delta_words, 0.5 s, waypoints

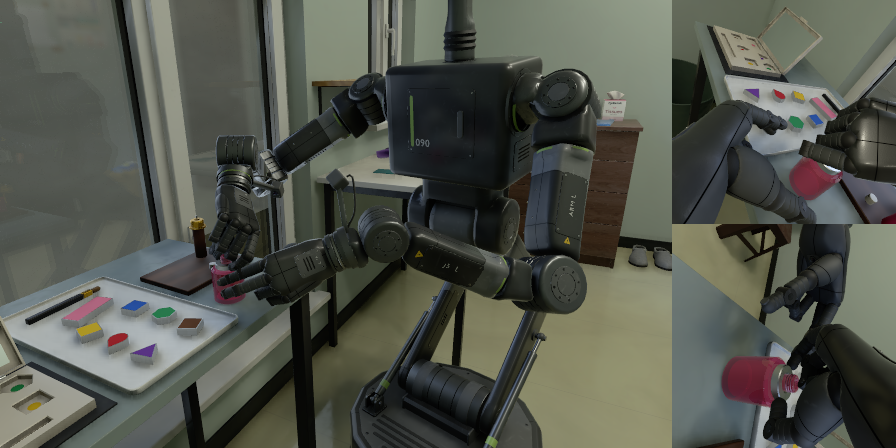R -200 309 696, -44 83 -34, 61 0 -79, 21, tips 17 22 106, 17 72 108, 6 44 67, -10 41 60, -22 41 55. L -142 306 660, -71 46 54, 61 0 80, 95, tips 15 9 124, 24 -100 126, 6 -102 125, -10 -40 66, -22 -39 59. Base. Camera 369, -1 32 95, 100 2 0

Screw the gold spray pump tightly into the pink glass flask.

R left 1 up 31 open 11t499493502i499508501m500500505r500500502l500500502 L right 0 close 1t500500500i500498499m500500500r500500500l501500500 B500500500
